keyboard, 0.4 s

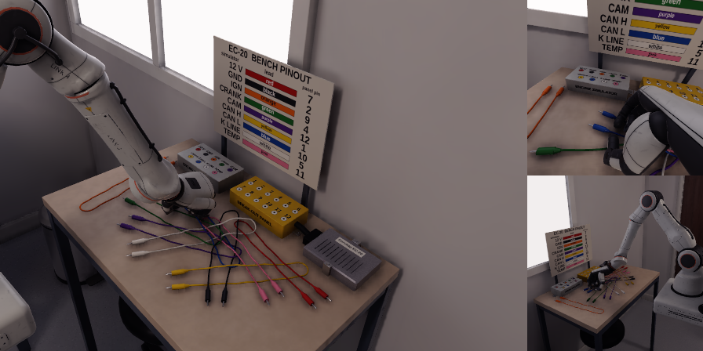R -180 773 952, -28 89 36, 79 0 61, 6, tips 24 47 155, 25 87 157, 9 62 105, -14 57 94, -30 56 85. Base. Camera 778, 4 57 82, 100 -6 0

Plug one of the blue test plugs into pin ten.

> d1 f6 w2
